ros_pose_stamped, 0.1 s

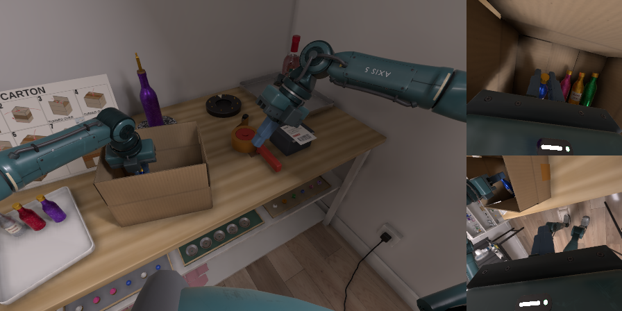R 492 -185 986, -6 56 -82, 8 -82 -57, 0. L 610 119 839, 24 0 -97, -2 -100 -1, 15. Base. Head -15 44. Camera 109 -21 1336, 70 -19 -69, -26 -97 0
right_pose: {position: {x: 0.4924, y: -0.1850, z: 0.9858}, orientation: {x: -0.954, y: -0.049, z: 0.017, w: 0.297}}
right_gripper: {position: 0.0000}
left_pose: {position: {x: 0.6097, y: 0.1194, z: 0.8394}, orientation: {x: -0.993, y: 0.008, z: -0.120, w: 0.002}}
left_gripper: {position: 0.0151}
base: {forward: 0.0000, left: 0.0000, turn_left: 0.000}
head: {pan: -0.262, tilt: 0.767}

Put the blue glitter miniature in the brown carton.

right_pose: {position: {x: 0.4924, y: -0.1848, z: 0.9857}, orientation: {x: -0.953, y: -0.049, z: 0.017, w: 0.297}}
left_pose: {position: {x: 0.6120, y: 0.1197, z: 0.8115}, orientation: {x: -0.993, y: 0.008, z: -0.115, w: 0.007}}
left_gripper: {position: 0.0001}
base: {forward: 0.0001, left: 0.0001, turn_left: 0.000}
